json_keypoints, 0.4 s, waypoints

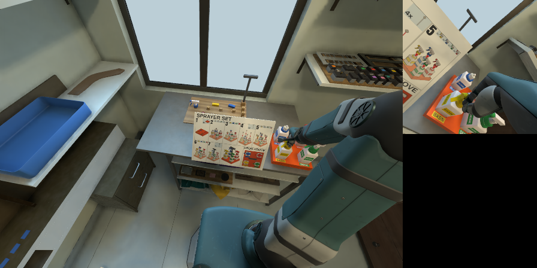R 513 -172 198, -2 -16 -99, 99 -16 0, 0, tips 12 40 124, 19 48 125, 6 44 68. Base. Camera 14 187 825, 60 11 -79, 19 -98 0
{"arm": {"points": [516.0, -152.8, 316.0, 503.3, -170.5, 197.6, 523.0, -173.8, 197.7], "thumb": [12.5, 40.0, 124.4], "index": [18.8, 48.1, 124.7], "middle": [6.4, 43.9, 68.3]}, "base": [0.0, 0.0, 0.000]}

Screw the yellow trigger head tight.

{"arm": {"points": [514.8, -158.5, 338.4, 501.9, -176.0, 219.9, 521.6, -179.5, 220.0], "thumb": [14.5, 44.0, 123.4], "index": [16.8, 49.1, 124.8], "middle": [6.4, 43.9, 70.7]}, "base": [0.0, 0.0, 0.001]}
